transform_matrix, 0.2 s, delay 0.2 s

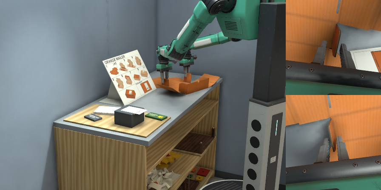R 702 -139 57, -5 1 -100, -14 99 2, 16. L 668 90 57, -6 -2 -100, -14 99 -1, 30. Base. Camera -1298 1627 730, 79 -54 -30, -57 -82 0
right matrix: -0.988 -0.145 -0.052 0.702 -0.145 0.989 0.008 -0.139 0.050 0.016 -0.999 0.057; gripper: 0.016
left matrix: -0.988 -0.140 -0.057 0.668 -0.139 0.990 -0.018 0.090 0.059 -0.010 -0.998 0.057; gripper: 0.030
base: 0.000 0.000 0.000

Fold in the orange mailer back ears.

right matrix: -0.988 -0.145 -0.051 0.703 -0.145 0.989 -0.004 -0.140 0.051 0.004 -0.999 0.058; gripper: 0.000
left matrix: -0.990 -0.132 -0.059 0.666 -0.132 0.991 -0.006 0.090 0.060 0.002 -0.998 0.058
